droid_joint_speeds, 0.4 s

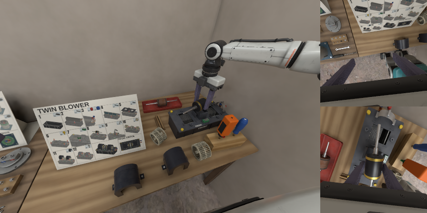R joints 112 49 -116 83 104 -85 103, 518 -341 193, -2 -3 -100, -96 -28 3, 59. L joints 149 65 -113 112 -56 110 -132, 330 320 388, 0 0 -100, 0 -100 0, 128. Torso joints 406. Base. Camera 152 -21 562, 72 -19 -67, -25 -97 0

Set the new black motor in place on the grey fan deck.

[-0.01, 0.05, -0.05, -0.14, 0.03, 0.09, 0.31, 0.62, 0.00, 0.00, 0.00, -0.01, 0.00, 0.01, 0.00, 0.00, -0.004, 0.000, 0.000, 0.000]
